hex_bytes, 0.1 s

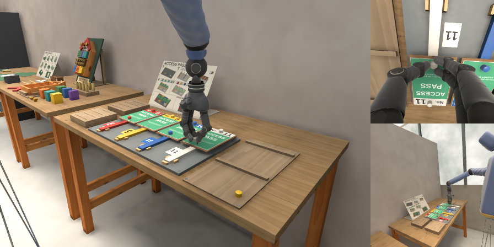R 38 390 909, 0 100 -1, -73 0 68, 6, tips 0 -15 176, 15 12 178, -15 15 177. Base. Camera 444, 0 35 94, 100 1 0

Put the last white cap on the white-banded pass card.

7F07F9815800800800FFF800800800800800800800800800800800800
